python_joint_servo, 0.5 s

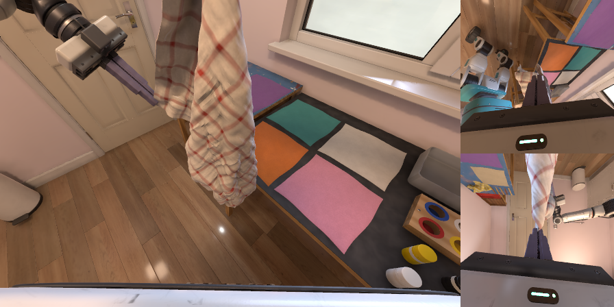R joints 135 39 -81 105 104 -55 42, 440 24 1374, 58 71 -40, -72 68 14, 2. L joints 107 49 -99 73 137 -86 -93, 516 199 1067, -9 -62 -78, 90 -39 21, 2. Torso joints 340. Base. Camera 146 1 1304, 63 1 -77, 1 -100 0
right.servo_j([2.358, 0.683, -1.406, 1.835, 1.820, -0.952, 0.728])
right.gripper.move(0.002)
left.servo_j([1.876, 0.852, -1.729, 1.276, 2.389, -1.501, -1.616])
left.gripper.move(0.002)
torso.move(0.340)
base.move(0.000, 0.000, 0.000)

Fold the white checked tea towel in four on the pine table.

right.servo_j([2.405, 0.687, -1.427, 1.820, 1.824, -1.014, 0.894])
right.gripper.move(0.000)
left.servo_j([2.015, 0.989, -1.748, 1.444, 2.295, -1.438, -1.493])
left.gripper.move(0.005)
